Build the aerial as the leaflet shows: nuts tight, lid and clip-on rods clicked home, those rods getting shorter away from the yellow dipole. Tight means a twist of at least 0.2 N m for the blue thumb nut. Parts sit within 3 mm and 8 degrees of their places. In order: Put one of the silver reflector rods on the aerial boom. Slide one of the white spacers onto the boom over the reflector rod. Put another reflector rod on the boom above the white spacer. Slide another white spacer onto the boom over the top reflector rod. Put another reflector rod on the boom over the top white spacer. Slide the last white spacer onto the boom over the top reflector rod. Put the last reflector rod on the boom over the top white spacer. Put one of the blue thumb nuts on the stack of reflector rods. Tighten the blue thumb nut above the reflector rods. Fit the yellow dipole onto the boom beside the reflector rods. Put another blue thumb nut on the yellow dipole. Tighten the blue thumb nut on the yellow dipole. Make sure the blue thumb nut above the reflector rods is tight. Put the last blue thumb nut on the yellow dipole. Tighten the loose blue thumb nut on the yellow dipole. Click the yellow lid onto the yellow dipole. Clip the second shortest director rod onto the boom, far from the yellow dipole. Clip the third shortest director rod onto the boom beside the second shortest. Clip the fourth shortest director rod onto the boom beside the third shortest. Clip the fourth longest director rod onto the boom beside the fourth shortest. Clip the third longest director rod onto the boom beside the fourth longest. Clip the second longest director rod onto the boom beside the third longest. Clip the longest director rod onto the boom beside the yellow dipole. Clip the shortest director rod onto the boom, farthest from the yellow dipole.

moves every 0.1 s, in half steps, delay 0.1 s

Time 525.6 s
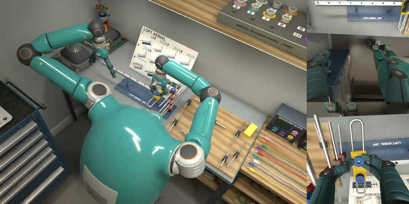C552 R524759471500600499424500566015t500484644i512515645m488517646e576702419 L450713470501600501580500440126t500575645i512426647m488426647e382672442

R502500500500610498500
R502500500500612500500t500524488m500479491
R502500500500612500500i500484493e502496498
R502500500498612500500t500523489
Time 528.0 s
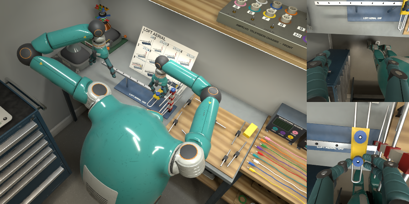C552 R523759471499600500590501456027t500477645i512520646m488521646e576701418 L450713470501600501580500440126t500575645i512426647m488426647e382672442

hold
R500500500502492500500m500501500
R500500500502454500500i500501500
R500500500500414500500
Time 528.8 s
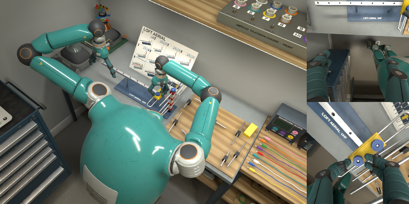C552 R523759471499600500592501538032t500475645i512523646m488524646e577701418 L450713470501600501580500440126t500575645i512426647m488426647e382672442

R500498500502388500500
R502500500500388500500
R502500500500390500500e500496500
R502500500500390500500
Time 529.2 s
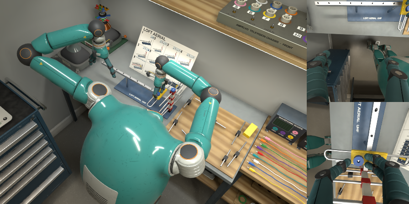C552 R523759470499600499533501594032t500475645i512524646m488524646e577702418 L450713470501600501580500440126t500575645i512426647m488426647e382672442

R502500500500390500500
R500500500500388500500
R502500500502390500500e500496500
R502500502502390500500
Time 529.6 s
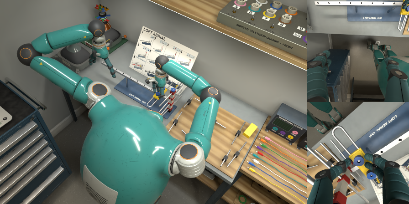C552 R524759471500600499453501588032t500475645i512524646m488524646e577702419 L450713470501600501580500440126t500575645i512426647m488426647e382672442

R502500502500390500500
R500502502500390500500
R500500502500388500500
R500500500500388500500e500494500
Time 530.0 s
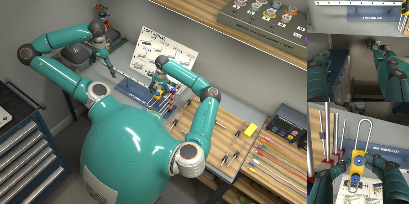C552 R524759471501600500403501526032t500475645i512524646m488524646e576702419 L450713470501600501580500440126t500575645i512426647m488426647e382672442

R500500500500390500500
R500500502500388500500
R498500502502388500500
R498500500502388500500
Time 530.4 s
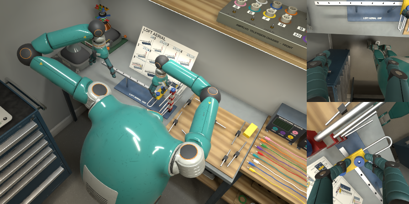C552 R524759471501600500416501446032t500475645i512524646m488524646e576701419 L450713470501600501580500440126t500575645i512426647m488426647e382672442

R498500500500390500500e500496500
R498500502500390500500
R498500502500390500500
R498500500500388500500
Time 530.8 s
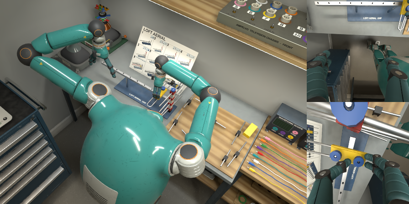C552 R523759471501600500483501401032t500475645i512524646m488524646e576701419 L450713470501600501580500440126t500575645i512426647m488426647e382672442

R500500498502390500500e502496498
R498500498502396500500
R500500500500436500500
R500502500500478500500
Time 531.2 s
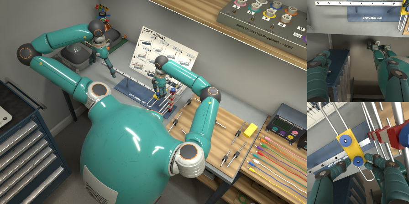C552 R523759471500600501556501417032t500475645i512524646m488524646e576701418 L450713470501600501580500440126t500575645i512426647m488426647e382672442

R500500500500496500500
hold
hold
Rt500504500i500496500m500497500
Ri500495500m500496500
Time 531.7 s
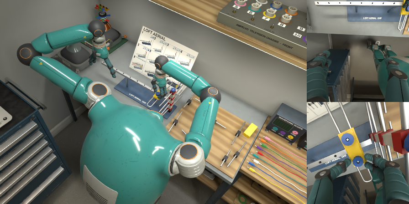C552 R523759471500600501559500420032t500475645i512524646m488524646e576701419 L450713470501600501580500440126t500575645i512426647m488426647e382672442

Rt500504500
Rt500504500i500495500m500496500
Rt500504500i500495500m500496500
Rt500505500m500496500
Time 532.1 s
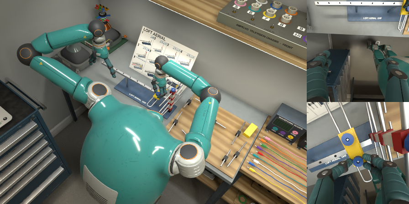C552 R523759471500600501559500419022t500480645i512518646m488519646e576701419 L450713470501600501580500440126t500575645i512426647m488426647e382672442

Rt500501500i500499500m500501500
Rt500515494i500489496m500490497
R500500500500508500500t500528485i500478490m500480491
R502500500500546500500t500532482i500475488m500477489
R502500500500586500500t500528484i500477489m500481491
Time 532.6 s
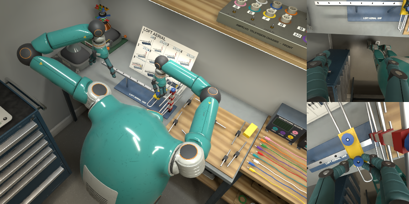C552 R523759471500600501557501418016t500483645i512516646m488515646e576701419 L450713470501600501580500440126t500575645i512426647m488426647e382672442

R502498500500606500500t500528485i500478490m500481492e500496500
R502498500500612500500t500527486
R502498500500612500500
R502498498500612500500t500526487i500479491m500481492e502496500
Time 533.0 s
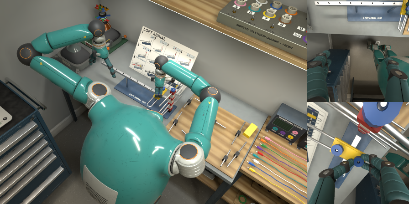C552 R523759471501600501489501401014t500484644i512515646m488515645e576701419 L450713470501600501580500440126t500575645i512426647m488426647e382672442

R502498498500610500500
R502498498498612500500
R502498498498610500500
R502498498500612500500t500524488i500480491m500482492e502496500
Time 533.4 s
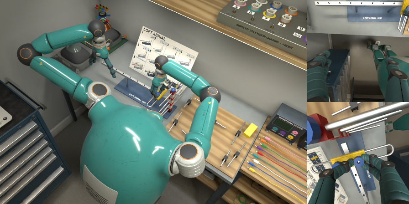C552 R524759471501600500419501441014t500484644i512515646m488515645e576702419 L450713470501600501580500440126t500575645i512426647m488426647e382672442

R502498498500610500500
R502498498500610500500
R502498498500612500500
R502498498498612500500e500494500
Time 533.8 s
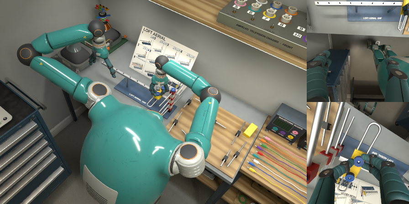C552 R524759471500600500402500519014t500484644i512515646m488515645e577702419 L450713470501600501580500440126t500575645i512426647m488426647e382672442

R500498498498612500500
R500498498498612500500
R500498500500610500500
R502498500500610498500e500496500
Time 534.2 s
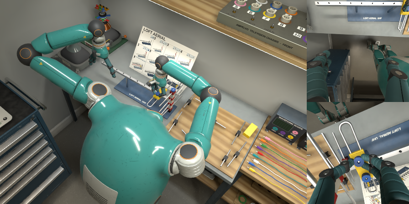C552 R523759471500600499448501586014t500484644i512515646m488515645e577702419 L450713470501600501580500440126t500575645i512426647m488426647e382672442

R500498500498612500500
R502498500498612500500
R502498500500612500500e502496500
R500498500500610500500
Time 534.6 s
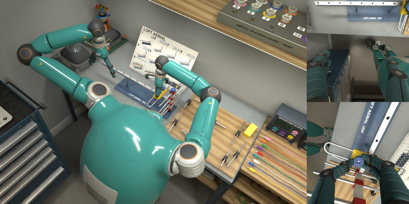C552 R523759471499600499528501596014t500484644i512515646m488515645e577702418 L450713470501600501580500440126t500575645i512426647m488426647e382672442

R502498500498610500500
R502498500498612500500e500496500
R502498500498610500500
R502498500500610500500
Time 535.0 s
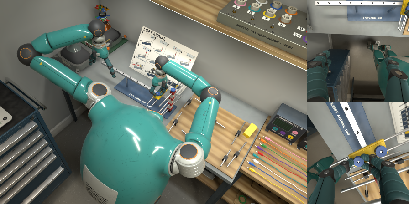C552 R523759471499600500590501544014t500484644i512515646m488515645e577701419 L450713470501600501580500440126t500575645i512426647m488426647e382672442

R502498500500612500500m500483493
R502498500498604500500e498494500
R502498500498566500500
hold
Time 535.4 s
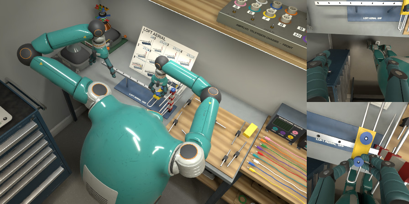C552 R523759471499600501594501466014t500483645i512515646m488515645e577701419 L450713470501600501580500440126t500575645i512426647m488426647e382672442

Rt500523488
hold
Rt500518492i500485494m500487495
Rt500506498i500495499m500496499
Rt500499500i500501500m500501500
Rt500498500i500502500m500502500
Rt500498500i500503500m500504500
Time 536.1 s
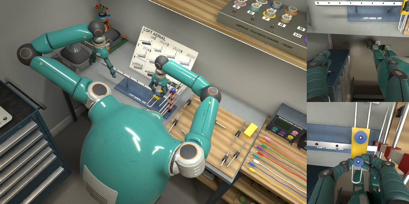C552 R523759471500600500590501456017t500482645i512515646m488515646e576701419 L450713470501600501580500440126t500575645i512426647m488426647e382672442

Rt500497500i500504500m500504500
Rt500495500i500507500m500506501
hold
Rm500504501
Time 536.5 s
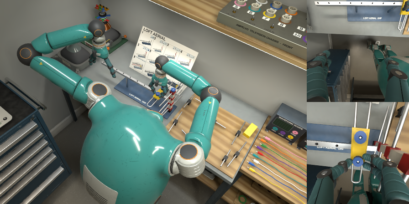C552 R523759471500600500590501457025t500478645i512520646m488519646e577701419 L450713470501600501580500440126t500575645i512426647m488426647e382672442

Rt500499500
R500500500500492500500
R500500498500454500500m500501500
R500500498502414500500
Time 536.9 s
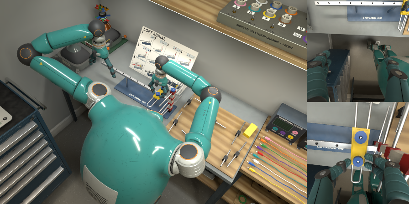C552 R523759471499600500591501459031t500475645i512524646m488523647e577701419 L450713470501600501580500440126t500575645i512426647m488426647e382672442

R500500498502394500500
R500500498500390500500e500498500
R500502498500390500500
R500500500500388500500
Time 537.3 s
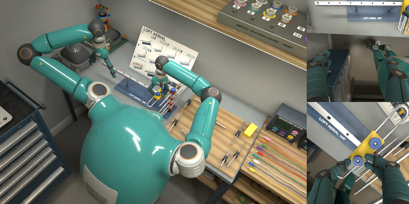C552 R523759471499600500596501529032t500475645i512524646m488523647e577701418 L450713470501600501580500440126t500575645i512426647m488426647e382672442

R500500500500388500500
R502500500502390500500e502496500
R502500498502390500500
R502500500500388500500
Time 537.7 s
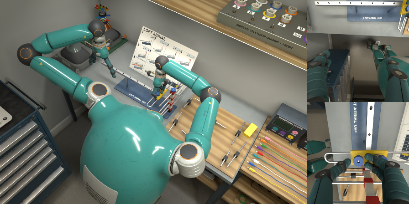C552 R523759471499600500544501590032t500475645i512524646m488523647e577701418 L450713470501600501580500440126t500575645i512426647m488426647e382672442

R500500500500388500500
R500500500500390500500e498498500
R502500500500388500500
R502500502500388500500
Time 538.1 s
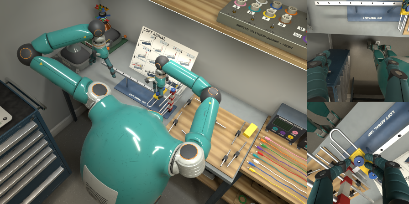C552 R524759470500600499463501593032t500475645i512524646m488523647e577702419 L450713470501600501580500440126t500575645i512426647m488426647e382672442

R502500502500390500500
R500500502500390500500e500496500
R500500502500388500500
R500500502502388500500
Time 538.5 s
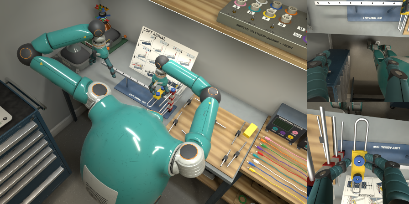C552 R524759471501600499407501536032t500475645i512524646m488523647e576702419 L450713470501600501580500440126t500575645i512426647m488426647e382672442

R500498502502390500500
R500500500500390500500e500496500
R498500500500388500500
R498500502500388500500
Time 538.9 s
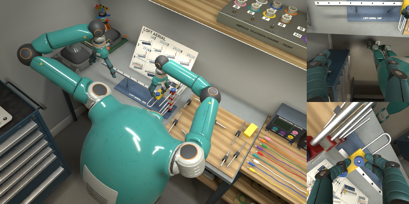C552 R524759471501600500411501455032t500475645i512524646m488523647e576702419 L450713470501600501580500440126t500575645i512426647m488426647e382672442

R498500502500390500500
R500500500500390500500e500496498
R498500500502388500500
R498500500502388500500
